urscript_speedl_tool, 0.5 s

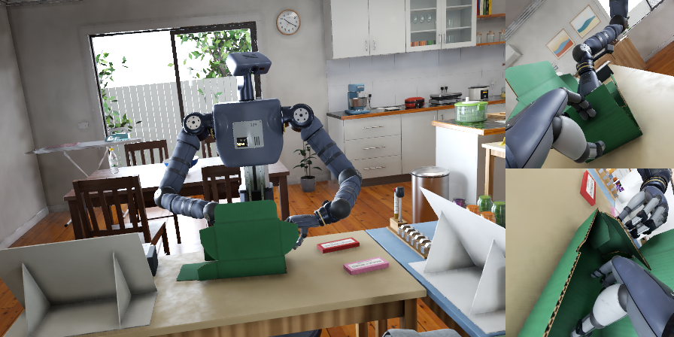R -79 646 1374, -1 97 -26, 99 -2 -11, 65, tips 11 -9 124, 13 96 126, 7 45 63, -10 43 56, -22 42 51. L 68 578 1384, -53 85 -2, 85 53 2, 43, tips 15 -14 124, 23 -70 124, 6 -74 125, -10 -40 66, -22 -39 60. Base. Camera 659, -2 21 98, 100 9 0

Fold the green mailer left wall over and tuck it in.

speedl(in_tool([0.000, 0.000, 0.000, 0.00, 0.00, 0.00]), a=5) # right
rq_move(123) # right
set_thumb([0.000, 0.000, 0.000]) # right
set_index([0.000, 0.000, 0.000]) # right
set_middle([0.000, 0.000, 0.000]) # right
set_ring([0.000, 0.000, 0.000]) # right
set_little([0.000, 0.000, 0.000]) # right
speedl(in_tool([0.002, -0.025, 0.028, -0.30, 0.00, 0.00]), a=5) # left
rq_move(180) # left
set_thumb([0.000, -0.014, 0.000]) # left
set_index([-0.002, 0.014, -0.002]) # left
set_middle([0.000, 0.014, -0.001]) # left
set_ring([0.000, 0.000, 0.000]) # left
set_little([0.000, 0.000, 0.000]) # left
set_base([0.000, 0.000, 0.000])
